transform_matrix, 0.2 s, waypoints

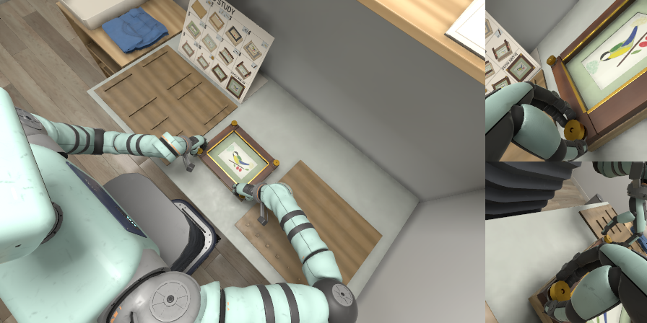R 359 -160 54, 1 -1 -100, -21 98 -1, 27, tips 13 20 105, 20 60 106, 5 59 105. L 370 77 58, -1 -2 -100, -99 -11 1, 27, tips 12 -20 104, 20 -59 105, 5 -59 105. Base. Camera 183 -228 871, 31 18 -93, 68 -73 8
right matrix: -0.977 -0.211 0.008 0.359 -0.211 0.977 -0.010 -0.160 -0.006 -0.012 -1.000 0.054; gripper: 0.027; thumb: 0.013 0.020 0.105; index: 0.020 0.060 0.106; middle: 0.005 0.059 0.105
left matrix: 0.108 -0.994 -0.011 0.370 -0.994 -0.108 -0.018 0.077 0.017 0.013 -1.000 0.058; gripper: 0.027; thumb: 0.012 -0.020 0.104; index: 0.020 -0.059 0.105; middle: 0.005 -0.059 0.105
base: 0.000 0.000 0.000

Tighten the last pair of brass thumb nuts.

right matrix: -0.807 -0.591 0.003 0.359 -0.591 0.807 0.002 -0.158 -0.003 0.000 -1.000 0.055; gripper: 0.025; thumb: 0.013 0.022 0.105; index: 0.020 0.058 0.106; middle: 0.005 0.058 0.105
left matrix: 0.258 -0.966 -0.005 0.369 -0.966 -0.258 0.001 0.076 -0.003 0.005 -1.000 0.057; gripper: 0.026; thumb: 0.013 -0.021 0.104; middle: 0.005 -0.057 0.105
